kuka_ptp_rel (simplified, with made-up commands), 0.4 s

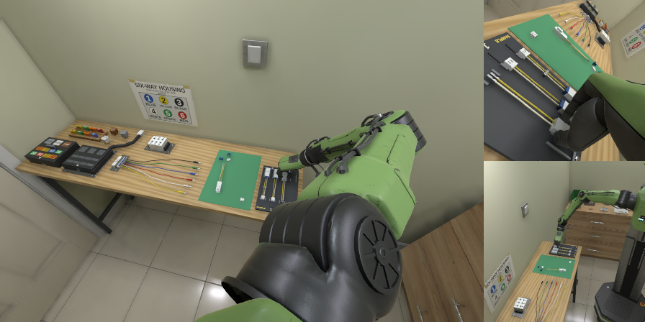R joints -54 77 67 30 54, 249 -609 826, 6 -14 -99, 92 39 1, 5, tips 15 33 124, 15 62 125, 7 45 63, -10 43 56. Torso joints 767. Head -55 48. Camera 95 -65 1520, 38 -55 -74, -82 -57 0

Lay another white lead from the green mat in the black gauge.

PTP_REL {A1 0.41, A2 -0.36, A3 -0.18, A4 -0.23, A5 -0.56}
GRIP(0.0)
SET_thumb({thumb_x -0.1, thumb_y -4.9, thumb_z 1.5})
SET_index({index_x -0.6, index_y 4.1, index_z 1.2})
SET_torso({t1 0.9})
